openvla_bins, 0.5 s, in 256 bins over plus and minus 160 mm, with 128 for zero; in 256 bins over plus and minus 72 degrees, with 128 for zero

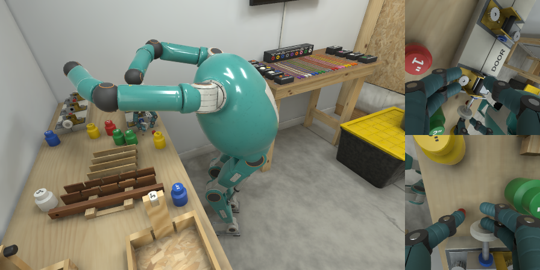R -262 -42 996, 9 83 56, -93 27 -26, 20, tips 0 -19 146, 12 18 146, -12 18 147. L -426 -148 1034, 40 48 78, 55 -81 22, 28, tips 0 23 145, 12 -22 146, -12 -23 147. Base. Camera 1443, -7 -82 -57

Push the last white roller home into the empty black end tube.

118 114 149 128 128 128 41 128 128 128 128 128 128 128 128 128 128 128 128 128 128 128 58 128 128 128 128 128 128 128 128 128 128 128 128
